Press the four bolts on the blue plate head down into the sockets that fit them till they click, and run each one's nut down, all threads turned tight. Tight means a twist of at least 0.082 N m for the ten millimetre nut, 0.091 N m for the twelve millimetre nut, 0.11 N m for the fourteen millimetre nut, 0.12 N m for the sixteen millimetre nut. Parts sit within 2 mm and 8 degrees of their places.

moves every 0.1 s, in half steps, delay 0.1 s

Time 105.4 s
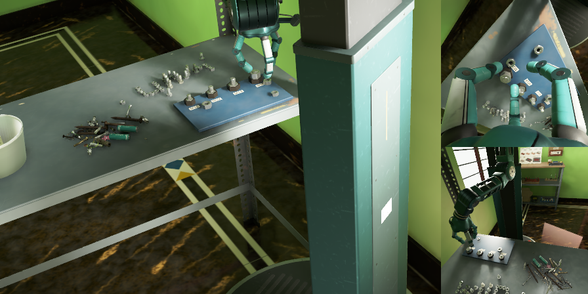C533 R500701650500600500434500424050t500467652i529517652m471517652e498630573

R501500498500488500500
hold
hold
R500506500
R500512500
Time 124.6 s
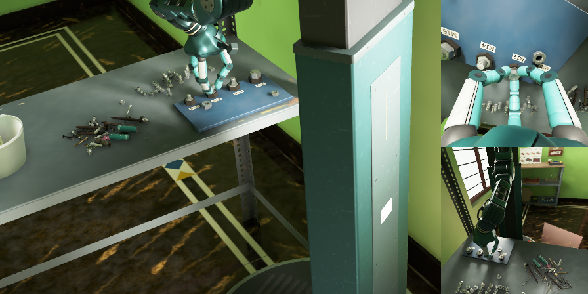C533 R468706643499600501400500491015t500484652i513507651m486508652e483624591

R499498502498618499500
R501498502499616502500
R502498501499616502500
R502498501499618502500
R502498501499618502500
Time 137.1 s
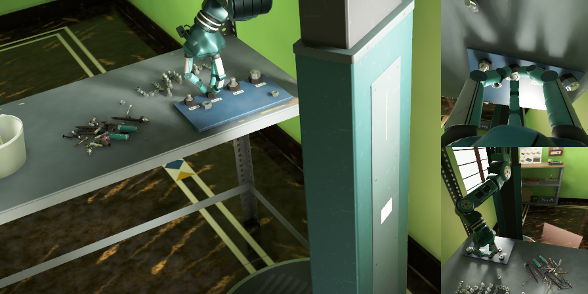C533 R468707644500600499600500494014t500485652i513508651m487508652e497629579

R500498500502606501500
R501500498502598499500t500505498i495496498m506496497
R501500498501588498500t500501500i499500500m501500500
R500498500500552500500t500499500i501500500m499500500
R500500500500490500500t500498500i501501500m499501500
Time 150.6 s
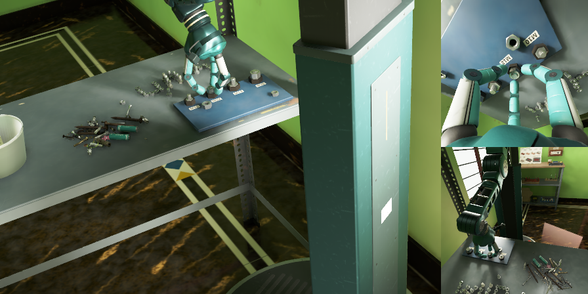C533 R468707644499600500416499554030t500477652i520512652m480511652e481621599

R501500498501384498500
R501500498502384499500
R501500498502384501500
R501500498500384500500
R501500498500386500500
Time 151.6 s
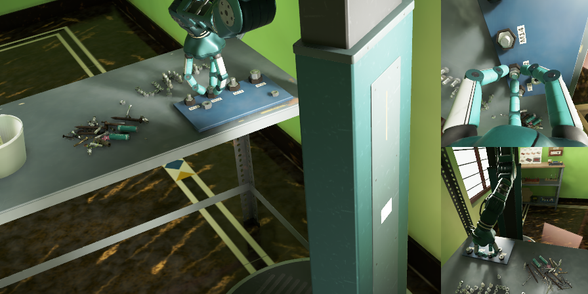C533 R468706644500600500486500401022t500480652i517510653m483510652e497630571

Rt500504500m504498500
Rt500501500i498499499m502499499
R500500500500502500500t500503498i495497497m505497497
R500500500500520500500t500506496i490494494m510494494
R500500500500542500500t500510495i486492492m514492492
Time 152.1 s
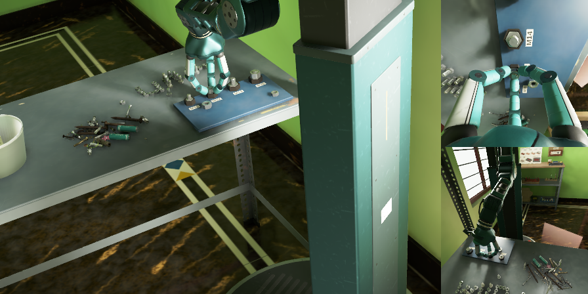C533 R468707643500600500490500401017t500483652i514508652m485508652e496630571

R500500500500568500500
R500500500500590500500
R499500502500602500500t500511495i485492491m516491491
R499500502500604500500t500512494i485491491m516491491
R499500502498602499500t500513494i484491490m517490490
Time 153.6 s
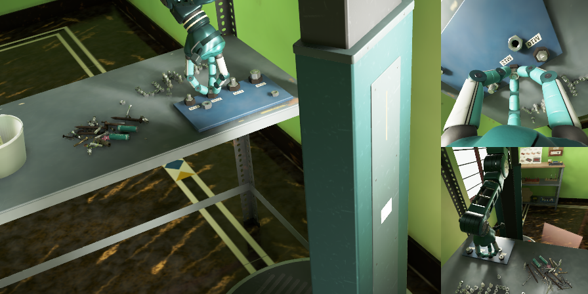C533 R468707643501600500429500570016t500484652i513508652m486508652e481619603

R502500501499510502500t500500499i499500500m501500500
R500500500499480502500t500499500i500500499m500500499
R500500500500446500500t500498500i500500499m499500500
R500500500500416500500t500498500i500500499m499501499
R498500499500396500500t500496500i502501500m497502500
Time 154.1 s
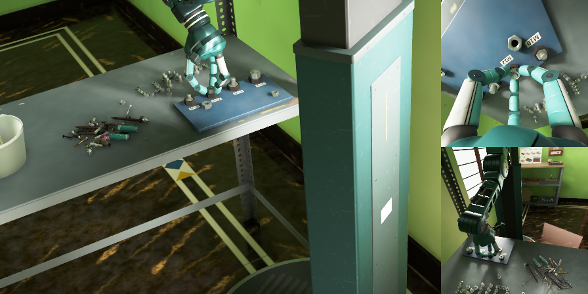C533 R468707644500600500417500556020t500482652i516509652m484509652e481621600

R498502499500386500500t500497500i502501500
R500500500502386501500i503502500
R501500498500400500500t500499500m498501500
R501500498500420500500t500498500i502501500
R500500500500452500500t500498501
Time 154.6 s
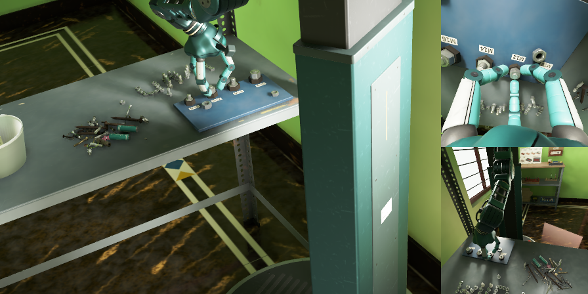C533 R468707644500600500406500466027t500479652i519511652m481511652e486626585

hold
Rm499500501
hold
Ri501500501
R501496498500500500500
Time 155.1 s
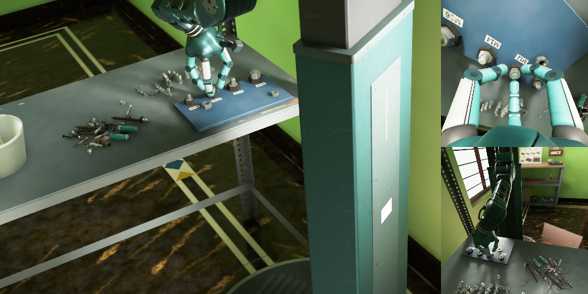C533 R468707644500600500412500453030t500477653i519511652m480512653e487627584

R501490498
R498480493500494500500
R496472486500488500500
R495476474500478500500
R493484460500472500500
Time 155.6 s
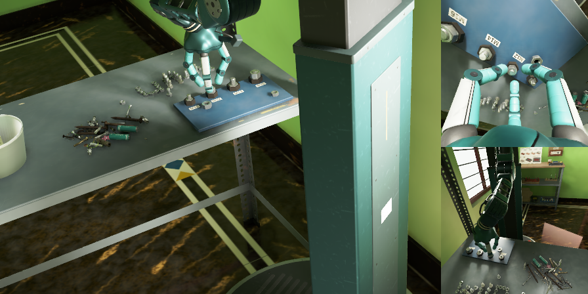C533 R467702641500600500416500446030t500477653i520512653m480512653e490628579

R490492454500470500500
R490496454500470500500
R493500465500474500500
R496502478500480500500
R496502491
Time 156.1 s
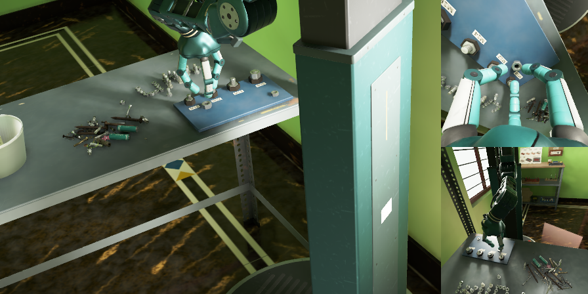C533 R465701631500600500431500427030t500477653i520512653m480512653e496630570

R499500496500496500500
hold
hold
R499506502
R499514502499500502500
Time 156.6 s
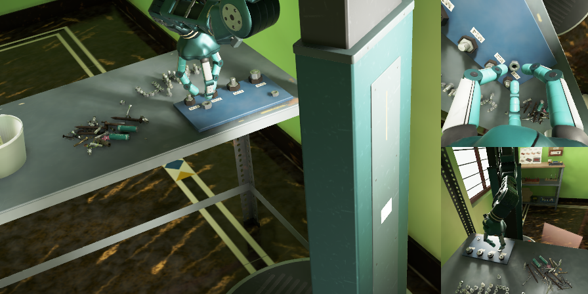C533 R465701630501600500433500426030t500477653i520512653m480512653e496630569

R498524499
R498532499
R498534499
R500530500500498500500
R500520500
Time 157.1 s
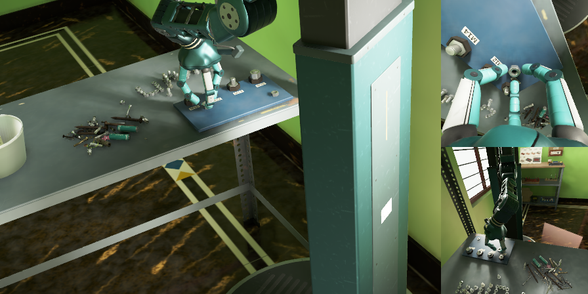C533 R465709630500600500433500426030t500477653i520512653m480512653e495630571

R500510500
hold
Ri501500500m499500500
Rt500503500i497498500m503498500
Rt500505500i495497500m505497500
Rt500505500
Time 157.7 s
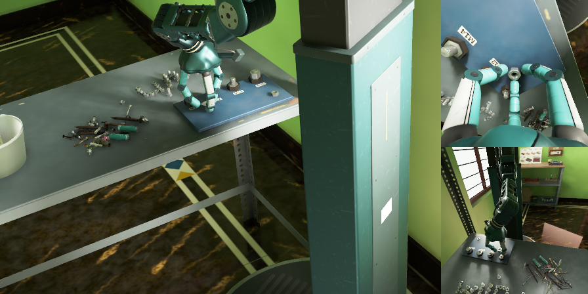C533 R465709630500600500434500425026t500479653i519511653m482511653e495629571

Ri498499500m502499500
Rt500504499i495497498m505497498
Rt500505498i494497497m506497497
hold
hold
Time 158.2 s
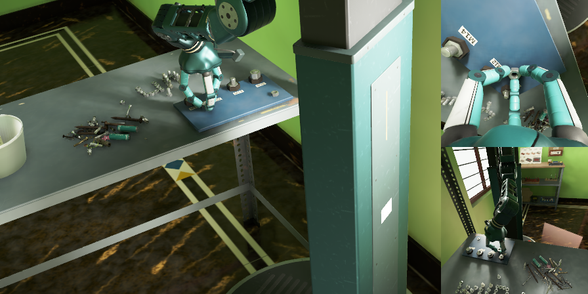C533 R465710631500600500434500425018t500482652i515509652m485509652e495630571

R501496498
R501486498
R505470505500492500500
R509460511500484500500
R519464522500474500500
R527476530500466500500
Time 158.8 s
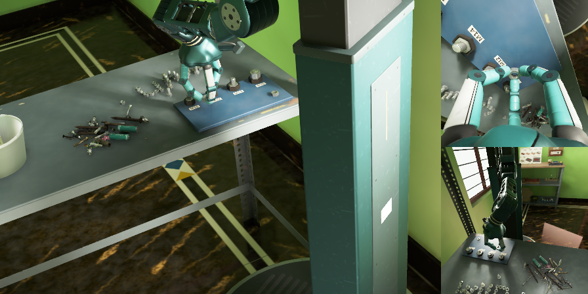C533 R466703632500600500439500420018t500482652i515509652m485509652e497630569

R533490538500462500500
R537496544500460500500
R538500548500460500500
R539500546500462500500
R535500543502462501500
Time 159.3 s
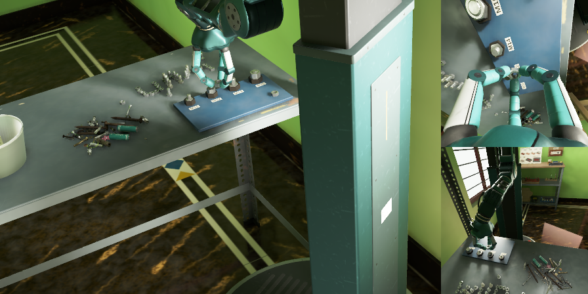C533 R475701643499600499470499405018t500482652i515509652m485509652e498630569

R531500536502462499500
R522502525501468498500
R515502515500478500500
R506502508502488501500
hold
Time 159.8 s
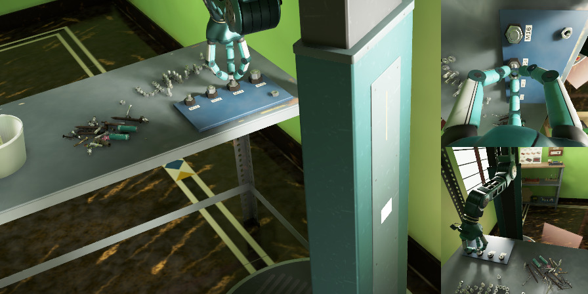C533 R481702650499600499496499400018t500482652i515509652m485509652e498630571

hold
R501500498
hold
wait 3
R500502500
R500506500
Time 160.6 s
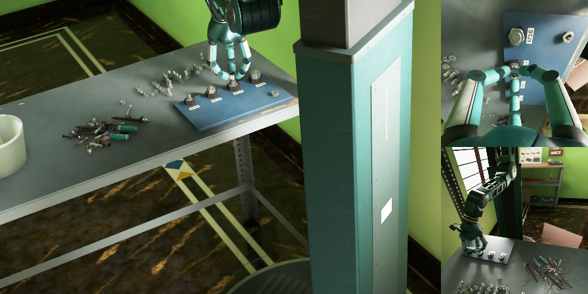C533 R481702650500600500497500400018t500482652i515509652m485509652e498630570

R500508500
R500508500
R500506500498506499500
R500504500498534499500
R500502500498568499500t500504498i495497498
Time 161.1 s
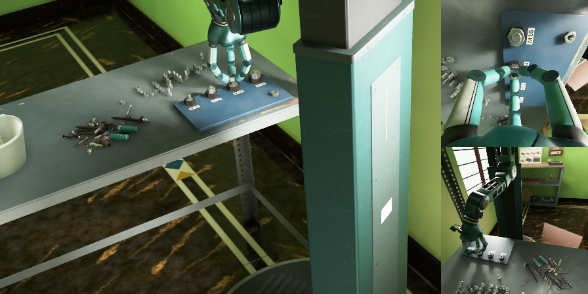C533 R481703650500600499493499400018t500482652i515509652m485509652e498630572

R500502500501594498500
R500502500501610498500
R498500499501616498500
R500500500500616500500
R500502500500616500500
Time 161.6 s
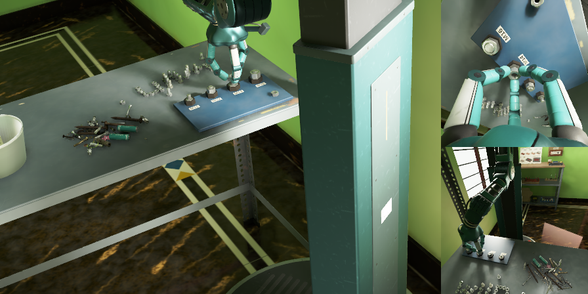C533 R481704650500600500418500443018t500482652i515509652m485509652e491628584

R499500502500616500500
R499500502498616499500
R499500502498616499500
R500500500498616499500
R500500500500616500500
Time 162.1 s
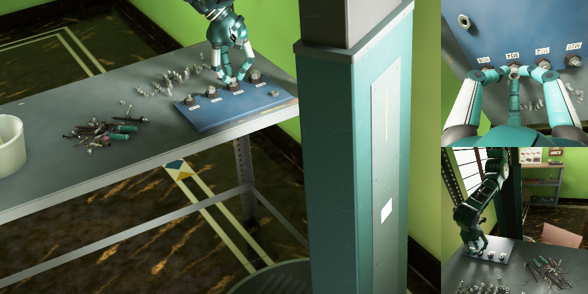C533 R481704650500600500409500542018t500482652i515509652m485509652e486621602

R500500500500616500500
R500500500500616500500
R500500500500616500500
R500500500499616502500
R500500500499616502500
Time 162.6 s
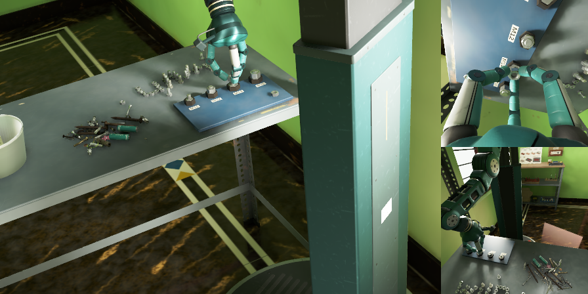C533 R481704650501600500491500600018t500482652i515509652m485509652e492618609

R500500500500616500500
R500500500500616500500
R500500500500616500500
R500500500500616500500
R500500500500616500500
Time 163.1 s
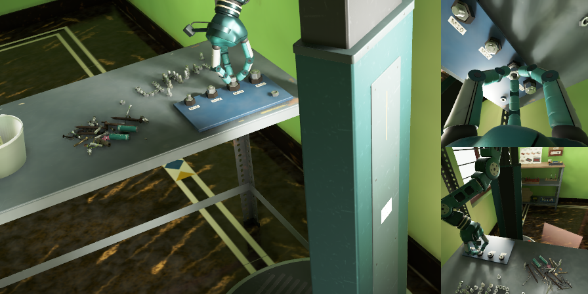C533 R481704650501600500581500558018t500482652i515509652m485509652e498624597

R500500500500616500500
R500502500502616501500t500504499i496498499m504497499
R500502500502610501500t500502499i499499499m502499499
R500500500502596501500t500499500i501500500m500500499
R500500500500534500500i501501500m499501500
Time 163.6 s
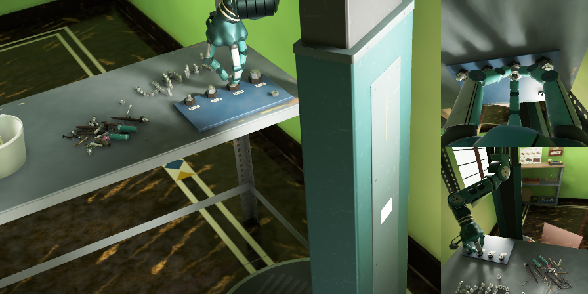C533 R481704650500600499592500462019t500482652i515509652m484509652e499629579

R500502500501460498500t500498500i502501500m498501500
R500502500501410498500t500497500i502501500m498501500
R500502500500390500500t500495500i504502500m496502500
R500500500499384502500i504502500m496502500
R500500500498384501500t500497500
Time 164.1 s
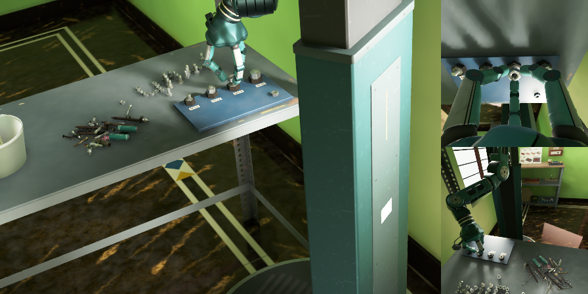C533 R481704650501600500599499512027t500478652i519511652m481511652e499626591

R500500500498384499500i502501500
R499500502498384499500
R498500499498384499500
R498498499499384502500t500499500
R498498499499384502500
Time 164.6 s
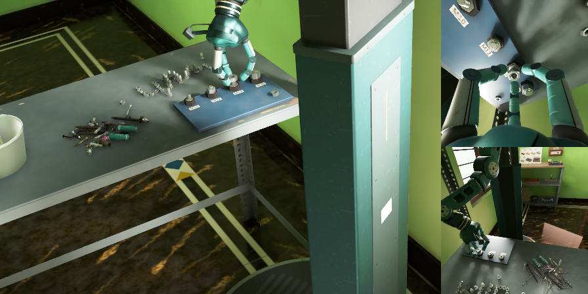C533 R481704650500600500539500592032t500476652i521512652m479512652e494619607

R498500499500384500500m499500500
R498500499501384498500i501500500
R500500500498384499500
R500500500498384499500
R500500500500386500500
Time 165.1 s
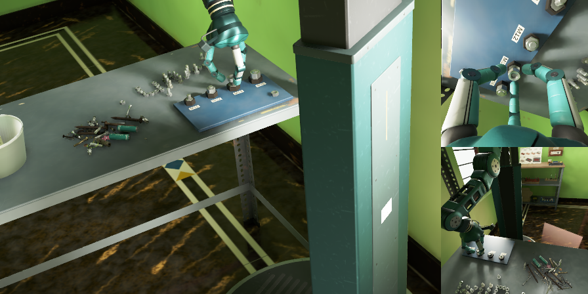C533 R481704650500600499440500580033t500475652i522512652m478512652e487618607

R499500498502384501500
R501500498502384501500
R501502498500384500500
R500502500501384498500
R500500500500384500500
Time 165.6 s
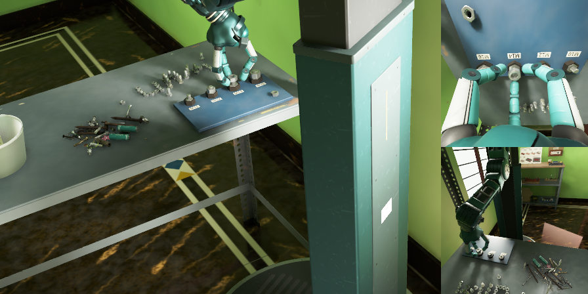C533 R481704650499600499401499489034t500475652i522513652m478513652e489626590

R501500498500386500500
R501500498502384501500
R501502498501386502500t500501500i499499500m501499500
R501502498501394502500t500506500i494497500m506497500
R500502500502404501500t500503500i498499500m502499500
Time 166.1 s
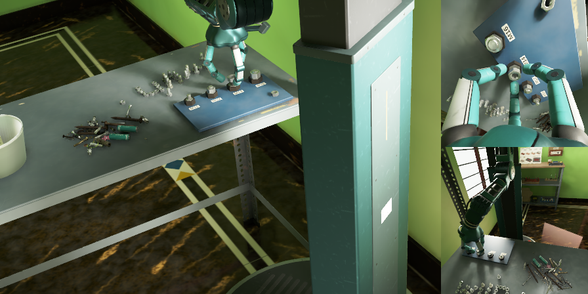C533 R481705650500600499459499409033t500475652i521512652m479512652e496629574

R500500500502430501500t500504499i495497498m505497498
R501498502t500503500i497498500m503498500
R502500501500492500500t500504501
Rt500503501i498499501m502499501
Ri500500501
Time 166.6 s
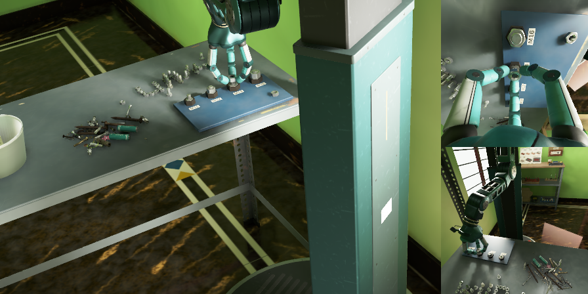C533 R481705650500600500498500400021t500482652i517510652m484509652e498630571

Rt500502498i496498498m504498498
R501502498500522500500t500505497i492495496m508495496
R501502498498556499500t500507496i489494494m510494495
R500500500500586500500t500505498i493496496m507496496
R500500500500604500500i493496496m507496496
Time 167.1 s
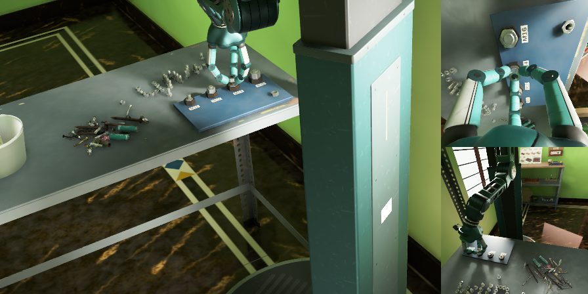C533 R481705650500600499464499407018t500483652i515509652m485509652e496629574

R500500500501614498500t500506497i492495495m509495495
R500500500501616498500t500507497i490494495m510494495
R500498500500616500500t500508497
R499498502500616500500
R499500502498616499500m510494495
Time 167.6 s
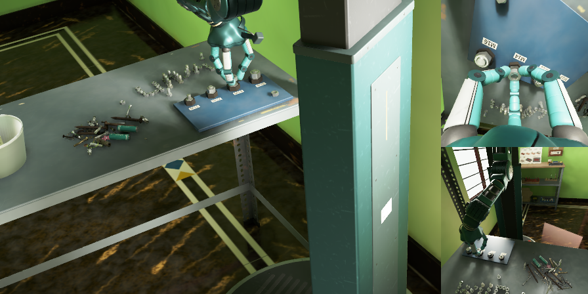C533 R481705650499600500401500483018t500483652i515509652m485509651e489626590

R499498502498616499500
R499498502498616499500
R498500501500616500500
R500500500500618500500
R500498500499616502500
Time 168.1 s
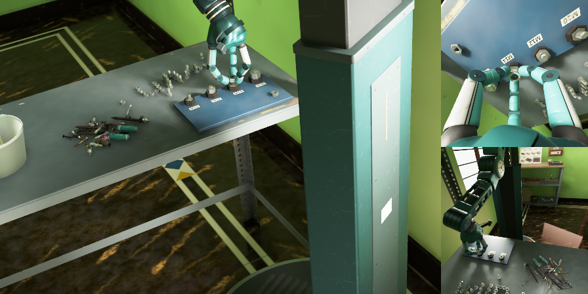C533 R481705650501600500436500577018t500483652i515509652m485509651e487618607

R499500502499616502500
R499500502500616500500
R499498502500618500500
R500500500502616501500
R500500500502616501500
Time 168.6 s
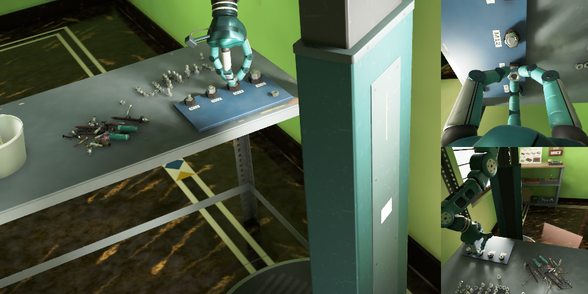C533 R481705650500600500534500594018t500483652i515509652m485509652e494619608

R500500500500616500500
R500500500500616500500
R500500500500616500500
R500500500502616501500
R500500500502616501500
